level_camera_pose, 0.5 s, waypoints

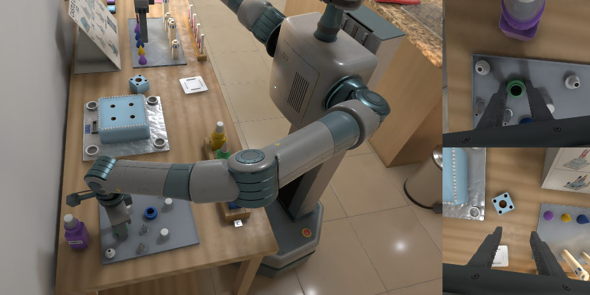R -231 699 1149, 0 100 0, -20 0 98, 56. L -209 895 447, 0 100 0, -50 0 87, 36. Base. Camera 1767, 7 75 65, 100 -9 0
R442675537500600500480500598056 L448724362500600500450500587036 B500500500

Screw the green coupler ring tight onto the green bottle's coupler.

L450706364500600499450500587026 B500499500
